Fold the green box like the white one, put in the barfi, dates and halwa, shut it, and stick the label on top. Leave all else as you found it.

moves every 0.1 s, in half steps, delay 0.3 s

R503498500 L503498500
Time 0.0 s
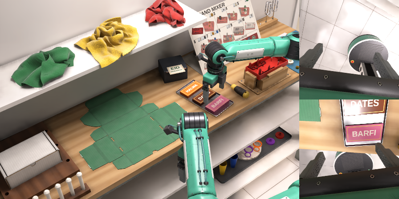C541 R550780567500600500565500576110e639740594 L519768460500600500566500575110e525727368

hold
L500500503503502503500
L495500510505506506500
L487502516508512509500
L481502524512516511500
L475502529516520516500
L469502534517526520500
L465500540516530526500e498500501
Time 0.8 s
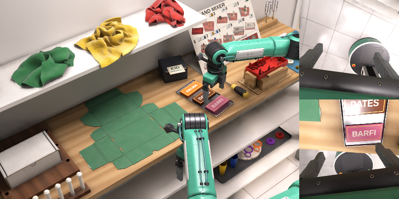C541 R550780567500600500565500576110e639740594 L516769464493599508573499569110e525728368

L461496546519536531500e500496500
L457490552521542537500
L455484556520546543500
L455476559518550550500
L459468560516556557500
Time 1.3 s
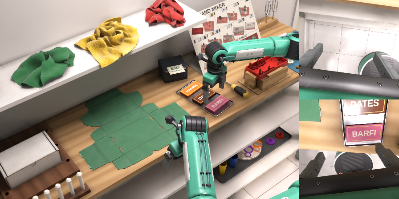C541 R550780567500600500565500576110e639740594 L506769475475593528589510545110e525728367

L463458562514560564500
L472452563512564571500e503500495
L485444563509566579500e502504499
L499438561505566587500e500510497
L515438558502566592500e500510500
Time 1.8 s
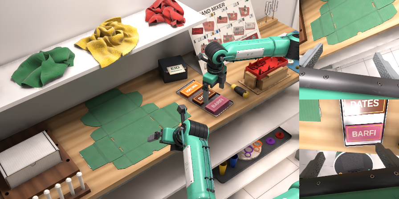C541 R550780567500600500565500576110e639740594 L494760491454567559583556501110e525730366

L534438555500568599500e502504499
L553442550500568605500e502506496
L570448540499566611500e502508496
L588460530500566615500e500512497
L606472520503566618500
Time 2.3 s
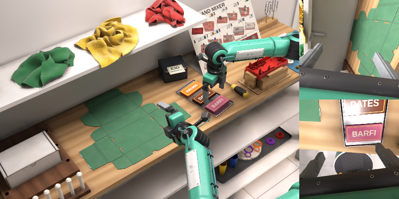C541 R550780567500600500565500576110e639741594 L499744507461525589499596473110e526732365

L617484509505568621500
L621500495508568621500
L619510480510568614500
L612526466511568609500
L598538454510566602500
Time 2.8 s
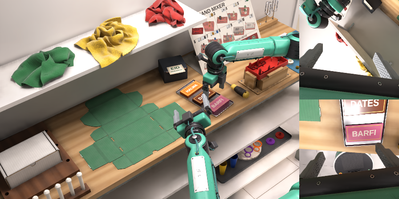C541 R550780567500600500565500576110e639740594 L530739510515503599404524514110e527734363

L577550446505566595500
L555560438499564589500
L530568433494560583500
L506570430489556577500
L483566428484550574500
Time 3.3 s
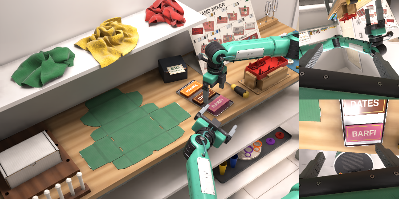C541 R550780567500600500565500576110e639740594 L550751498554530579439449561110e528734362

L468560428480546569500
L454552427478542563500
L442544428475536557500
L438534432473530552500
L436520436472526547500
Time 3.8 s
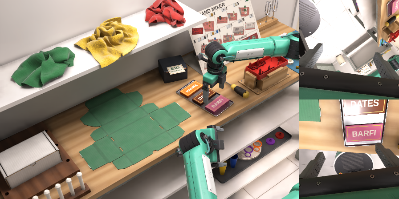C541 R550780567500600500565500576110e639740594 L544769478548575546513443581110e528732361

L438510442472522542500
L444504446474518535500
L449498452478514529500
L457494458479510525500
L463492466484508521500
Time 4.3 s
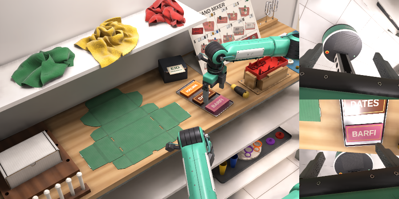C541 R550780567500600500565500576110e639740594 L526775460516598513552480583110e529731361

L472492474487506516500
L483492480491502511500
L491494489492502506500
hold
hold
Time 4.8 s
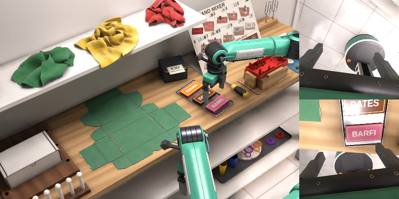C541 R550780567500600500565500576110e639740594 L517774452501600500558499581110e529730360

hold
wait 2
L506496500
L507496499
L506496500
hold
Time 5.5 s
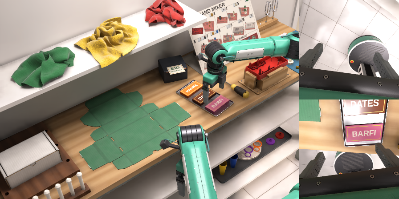C541 R550780567500600500565500576110e639740594 L517774452501600499559500581110e529730361

hold
hold
B502503498
B505511492
B510522485
B516532479
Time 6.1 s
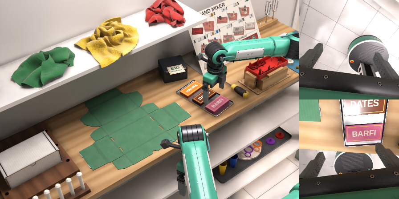C541 R550779567500600500565500576110e639740593 L517774452500600499559500581110e528730361

B521541474
B524548469
B527553465
B529556462
B530558461
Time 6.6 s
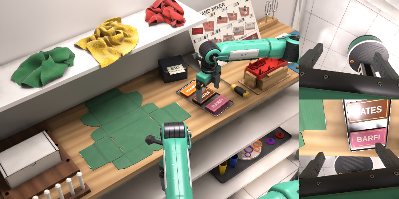C541 R540780569500600500572500569110e632740588 L496774458501600499566500575110e502730365

B530558461
B529556462
B527553464
B524548468
B520540473
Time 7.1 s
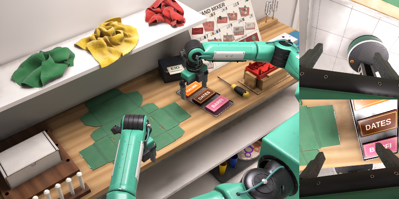C541 R525780574500600500581500558110e619740579 L465774471501600499577500564110e458730378

B515531479
B511522485
B506512492
hold
hold
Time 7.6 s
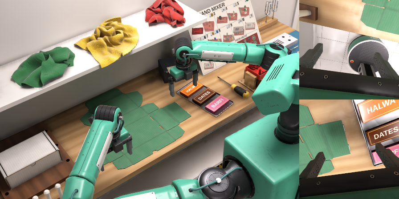C541 R518780578500600500586500551110e611740575 L450774479501600499581500558110e432730390

hold
hold
hold
R499504483500500500460 L502506506502500499460
R499510464500498503460 L504512515502500499460
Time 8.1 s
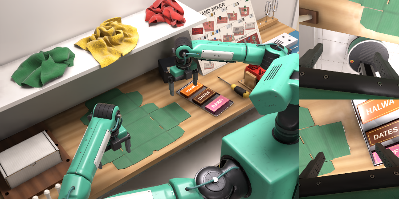C541 R518780578500600500586500551110e610740575 L450774480500600499582500558110e431730390

R492520441498496504460 L505526527503502497460
R487528425497496505470 L505540540505502496463
R485530414495496504500 L503548547505500496500
R483530412497496505500 L502550548505502496500
R485530414497496505500 L502550546506502495500
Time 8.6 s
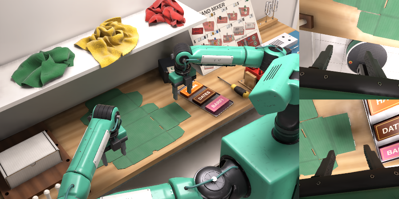C541 R515785564497600498585503553050e609743574 L450781487503600501582497557050e429731394

R487532417497496505500 L502552543506500495500
R488540429495496504500 L501552536
R489548449497496503500 L501550526502502499500
R492544475 L500540516502502499500e499506517
R496534493 L498526507
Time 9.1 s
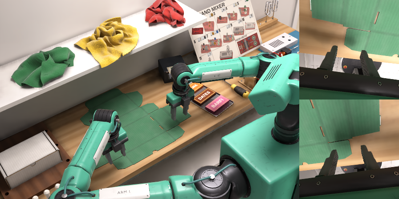C541 R511793544494600496583508556050e604751572 L449794498507600505582491556050e428735404

R500518500 L501510502
hold
hold
R503498500
hold
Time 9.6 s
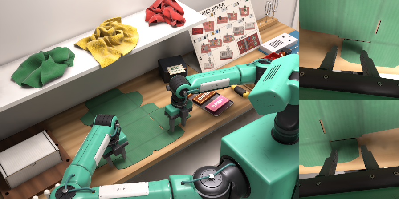C541 R509801541493600495582508557050e603755571 L449801500508600505583490556050e428736407

hold
R504498499
R504496499
R504496499
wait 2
R502514499 L506510500
R499528496 L510522505
R494522492 L515516508
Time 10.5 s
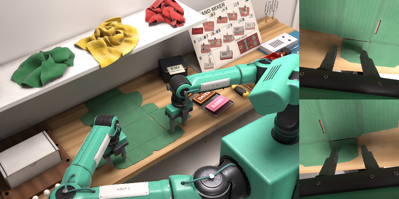C541 R510801541493600495582509556050e603755571 L449801500508600505582490556050e428736406

R488504489 L516502510
R489494491 L515494508
R491484492 L511484507
R491474489 L514472507
R490466488 L516466507
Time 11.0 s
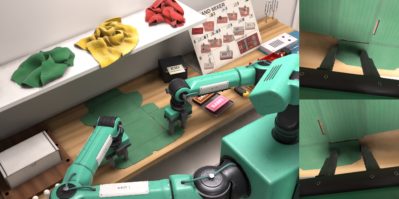C541 R508804540494600496582507556052e601756570 L451804502507600505582492556051e427737409

R487466485 L521466509
R483468483497500505500 L523468512
R480470483495500510500 L526470515505500490500
R478472480492498515500 L528472518510500487500
R474476478489498517500 L531476518511500483500
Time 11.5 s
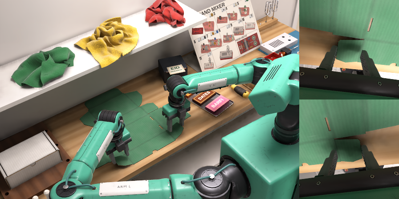C541 R507798539495600496582507556052e598752570 L452797503506600504582492556051e427734411

R469480476487500519500 L534478521513502481500
R468486475484500521500 L538484523513502478500
R465490474481500524500 L538490523516500476500e500504494
R467500473482500525500 L536498524518500475500
R468506475482500525500 L535506523518500475500
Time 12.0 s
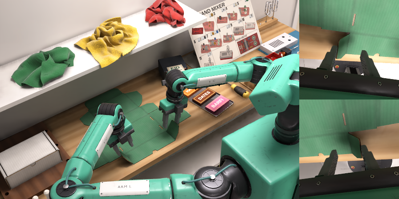C541 R500789534481597488580523556050e598753569 L460788508519597513580477555050e427734410

R469516476482500525500 L534514521516500473500
R472524479482500523500 L531522518515500474500
R476524481484500521500 L528522518513500478500
R480516483488500520500 L527516514513500481500
R487520485490500519500 L523518509513500484500
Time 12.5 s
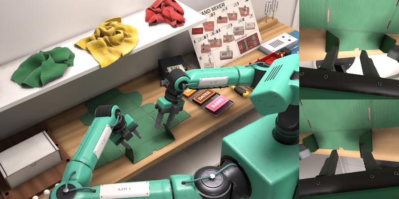C541 R491790528462588473573547550050e600763568 L468789514540588527572452550050e427738408

R490524488490500516500 L516522507511500485500
R494526492492500509500 L512524505507500489500
R497516497 L507518502
R512476508506500492500 L492476494493500511500
R525434521516500479500 L473434486485500523500
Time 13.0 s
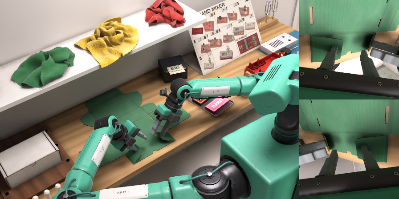C541 R487796525449579465565562545050e603773566 L473795517552578535564437544050e428743406

R535428538521500472500e481444511 L453428485480500530500e497456518
R536452558520500470500e482430513 L436452489479500531500e495462525
R529478581520502470500e488426513 L420478505480500530500e498474538
R517494595518502472500 L410496521481500527500e500480552
R504512598516500476500 L408512533482500525500
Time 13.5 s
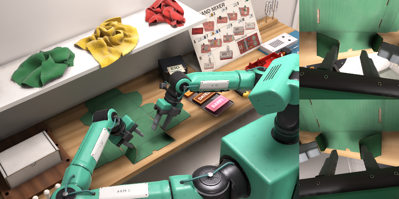C541 R492785533465590475574543552050e600760569 L463784514536590524574457551050e427735409

R494522602516500479500 L410522545485502523500
R486528601513500481500 L415528554487502519500
R479532599511500485500 L420534560490500516500
R472540591509500489500 L427544562492500515500
R469546581508500491500 L438548560495500512500
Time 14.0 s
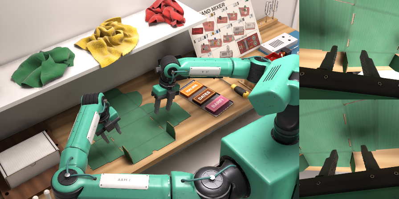C541 R492789560486598489581518556050e593749568 L438788524516598510581481555050e428732425

R474544559 L458546549
R480538535504500499500 L476538533500500503500
R490522516 L492522515
hold
L503498500
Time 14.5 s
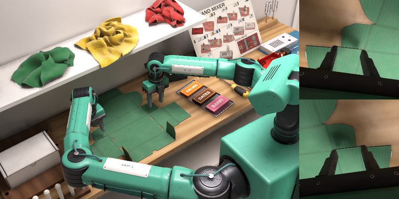C541 R485799579493600494582509556050e580748561 L423798537509599505582490556050e431736443

hold
R502502499 L503502500
R497514497 L504514505501500502500e503500510
R493526495 L506524508e506506513
R489520491 L513518510
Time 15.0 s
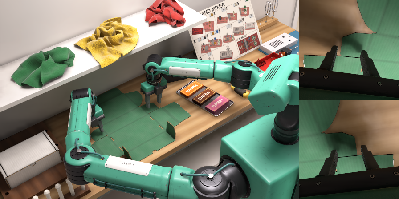C541 R484801580493600495582509557050e579749560 L423800539508600505582490556050e432737444

R487504488 L516504510
R488494489500498503500 L516494510
R491484492 L512486508502500499500
R491472489 L515474508
R490464485 L519464507
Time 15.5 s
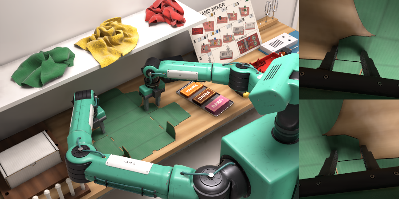C541 R481805579494600496582507556051e576749558 L424804541507600505582491556051e432737446

R487464482 L522462510
R483468480 L524466513
R478470480494500508500 L526470515506500492500
R476472478490500513500 L528472518510500487500
R472476476489500517500 L532476520511502483500
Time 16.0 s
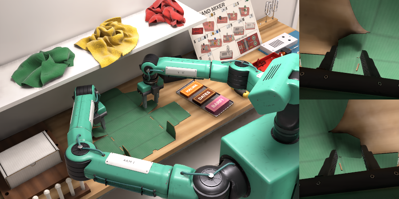C541 R480797578494600496582507557052e574745557 L426796542506600505582492556051e433734447

R468478475487498519500 L535480523511502483500
R466484472484498521500 L536486524513500478500
R466492472482500525500 L539492525516500476500
R467500473482500525500 L538500523518500475500
R468508475481500524500 L536508524518500475500
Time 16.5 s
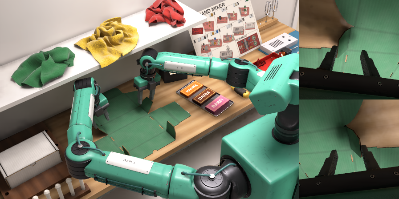C541 R473789573481597488580523556050e573744556 L433788547519597514580476555050e432734447

R469516476481500524500 L534516521516500473500
R474522478481500524500 L528524518516500476500
R476522481485500523500 L528524518516500479500
R482516481488500520500 L530516514514500483500
R489518483489500517500 L525516511513500484500
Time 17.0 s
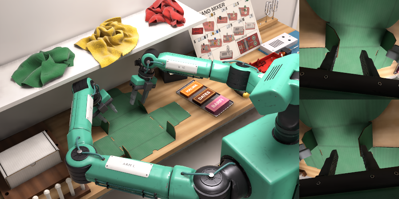C541 R465790567463589474573545551050e575752557 L441788552538589526573454550050e432741445

R491520489490500516500 L516520507511500485500
R494526492493500511500 L512526505507500489500e504518505
R499518496 L507520502e504508507
R511478504508502494500 L494476492496500508500
R529436512518504485500 L480438480491496523500
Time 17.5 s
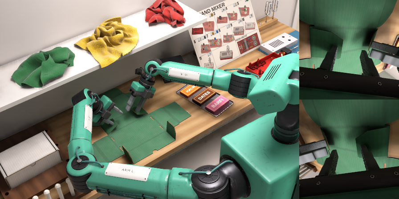C541 R460796564449578465564562545050e578760556 L446795556551578536565437544050e432748444

R547430518526506484500 L470430465495492531500
R564450520527508485500 L462448451497492531500
R576474522524508485500 L453472438496494529500
R587490523523506483500e557486533 L448490429492494528500
R599506521519502479500e559496529 L447506419487498524500
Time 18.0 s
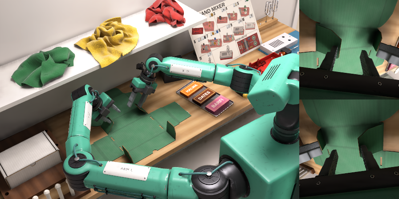C541 R468786567457588481572547551050e584751563 L440785549534587535573452549050e430739437

R606516518513498476500e556496526 L448516410481500521500
R608526513508498472500 L451524405476502518500
R607532509502498472500 L457530405475504513500
R600542504498496473500 L464542410475504511500
R588550499498496476500 L471548419478502508500
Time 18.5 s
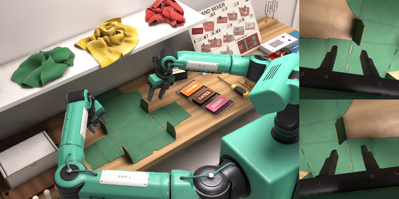C541 R491787572472596496579525555050e601749571 L427786529515596525580474555050e427735421

R561550495497498484500 L485546442485500504500
R533542493498500491500 L499540467493500501500
R516524494 L502522487
R506506498 L502506496e498496507
hold
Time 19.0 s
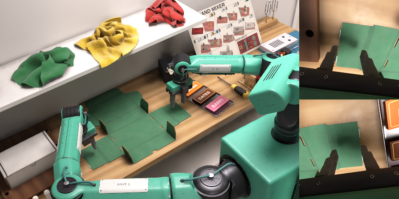C541 R513800573492600495582509557050e611752574 L419799509508599507582490556050e427737413

hold
R500514500 L507512502
R497526500 L512524505500502500500
R492520494 L518518509
R487504488 L519502510
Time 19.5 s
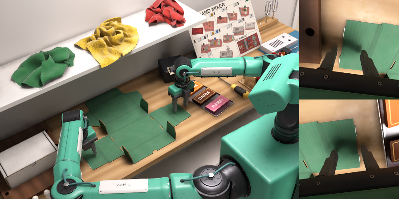C541 R513802572493600495582509557050e611753574 L419801509508599507582490556050e427737413

R488494489 L515492508
R492484491 L511480507
R491470489 L512468508
R490464488 L518462509
R484460484 L523460512
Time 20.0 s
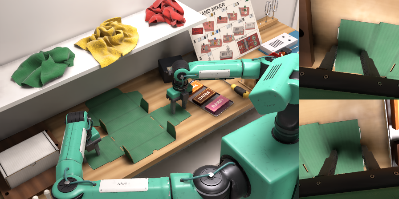C541 R511804572494600496582507557052e609753573 L421802510507600506582491556051e427737415

R479462481 L527462516
R472464476494500508500 L532466520506500492500
R468468475490498513500 L536470524510500487500
R463474471487498519500 L540476526511502483500
R461482470485500523500 L542482528515502477500
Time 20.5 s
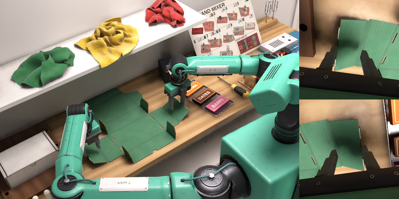C541 R508794569493600495582508556052e605748573 L425792512508599507582490556051e427734416

R459492470481500527500 L543490529516500473500
R459498470479500528500 L543498529520500470500
R459510470478500529500 L543508529520500470500e499516498
R464514473481500527500 L539512527518500472500
R480502483 L524498516
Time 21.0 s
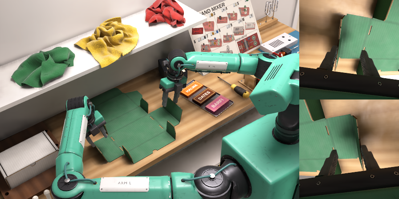C541 R499787563475595483578530554050e605751572 L434785519526595519579468553050e427736416

R496476493500500503500 L511476507500500500500
R508448485510502494500 L516450507493500514500
R514446470518502490500 L533450514488500520500
R517466452526504491500 L549478530485500523500
R519490439530506493500 L560512541484500524500
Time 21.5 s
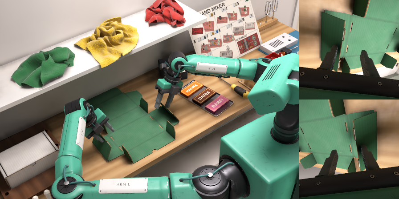C541 R494785559466591477575541552050e604753572 L439783523535591524575458551050e427735417

R521504432532506491500 L560538541484500524500e513486583
R524510433532506491500 L552552534485500523500
R525518434531504490500 L543568526486500520500
R526530441529502488500 L535578520489500517500
R522548455524502491500 L526564515492500515500
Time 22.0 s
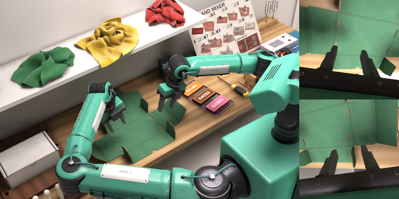C541 R499780543474596507581518556050e600743571 L454786533512599509582485555050e430730436

R517560467516500491500 L518544509495500510500
R511556483509500495500e484530490 L512520505498500504500
R506544495 L506506500
R504524499
hold
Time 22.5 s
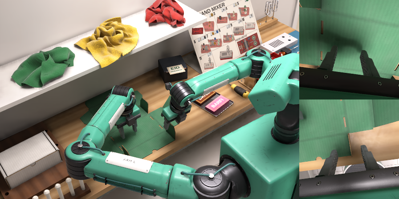C541 R504792532482595525582500557050e592744568 L459801536501600501583498556050e433734447

hold
hold
R501498502500500500497 L502498499500500500540
L502498499500500500540
R502498499500500500497 L503498500500500500540
